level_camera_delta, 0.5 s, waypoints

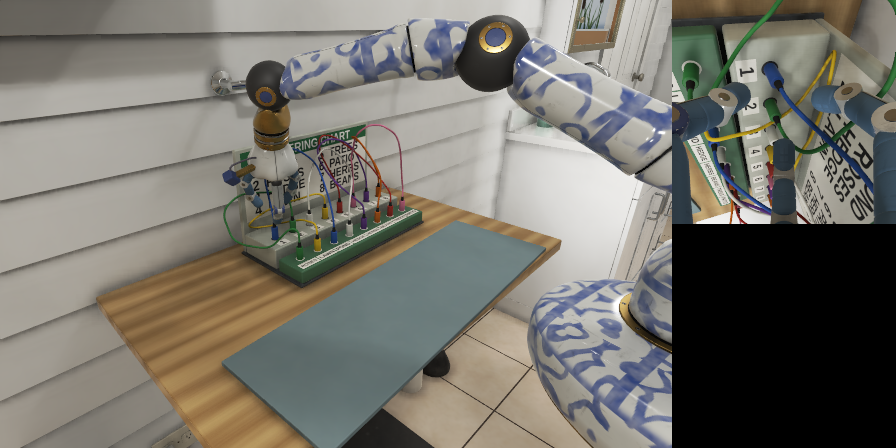R -127 311 773, -9 93 35, -27 -36 89, 49, tips 0 -36 148, 27 15 146, -26 15 146. Base. Camera 446, -1 42 91, 100 1 0

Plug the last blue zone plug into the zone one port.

R532444458504500505501t500503499i501501500m498501500 B500500500
